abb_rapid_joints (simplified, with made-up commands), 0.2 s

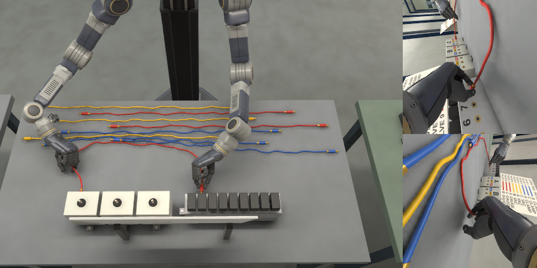R joints 66 44 -51 59 89 -67 -135, 584 -408 20, 73 -6 -68, 12 99 4, 10, tips 15 29 124, 15 64 125, 7 44 74, -9 40 66, -21 39 60. L joints 14 31 -22 70 58 -52 -118, 661 90 50, 81 -6 -58, 4 100 -4, 1, tips 14 -36 125, 16 -59 126, 6 -44 67, -10 -41 60, -22 -40 54. Torso joints 607. Base. Camera 1076 81 1202, -47 1 -88, 1 100 0
T_ROB_R: MoveAbsJ [65.7,44.0,-51.5,58.8,89.0,-67.4,-134.9], v10, fine, tool0;
T_ROB_R: g_MoveTo 10.2;
T_ROB_R: Set_thumb [14.9,29.0,124.1];
T_ROB_R: Set_index [15.2,64.1,125.1];
T_ROB_R: Set_middle [6.6,44.1,74.5];
T_ROB_R: Set_ring [-9.5,40.3,65.6];
T_ROB_R: Set_little [-20.9,39.2,59.7];
T_ROB_L: MoveAbsJ [14.3,31.2,-21.6,70.0,57.9,-52.2,-117.7], v10, fine, tool0;
T_ROB_L: g_MoveTo 0.8;
T_ROB_L: Set_thumb [13.6,-35.7,124.6];
T_ROB_L: Set_index [15.8,-58.9,125.7];
T_ROB_L: Set_middle [6.4,-44.0,67.0];
T_ROB_L: Set_ring [-10.3,-41.4,59.8];
T_ROB_L: Set_little [-21.7,-40.4,54.4];
Set_torso [607.3];
Set_base [0.0,0.0,0.0];

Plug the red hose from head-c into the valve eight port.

T_ROB_R: g_MoveTo 9.8;
T_ROB_R: Set_thumb [14.8,29.1,124.1];
T_ROB_R: Set_index [15.0,64.4,125.2];
T_ROB_R: Set_middle [6.5,44.1,74.5];
T_ROB_R: Set_little [-20.7,39.2,59.8];
T_ROB_L: MoveAbsJ [13.7,32.6,-21.9,69.8,54.6,-52.6,-112.5], v30, fine, tool0;
T_ROB_L: g_MoveTo 0.5;
T_ROB_L: Set_thumb [14.6,-43.2,122.7];
T_ROB_L: Set_index [16.9,-52.5,124.0];
T_ROB_L: Set_middle [6.3,-44.2,66.5];
T_ROB_L: Set_ring [-10.4,-41.4,58.7];
T_ROB_L: Set_little [-21.2,-40.4,53.6];
Set_base [0.1,0.0,0.0];
